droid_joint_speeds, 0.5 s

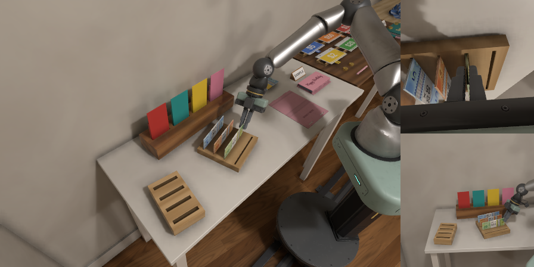R joints -92 -69 -110 120 -55 39 -47, 456 -150 66, 28 44 -86, -84 54 0, 5. Torso joints 539. Base. Camera 635 512 726, -1 -69 -73, -100 2 -1

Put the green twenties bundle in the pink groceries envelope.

[0.04, 0.06, 0.10, 0.01, 0.08, 0.06, 0.02, 1.00, 0.000, 0.000, 0.000, 0.000]
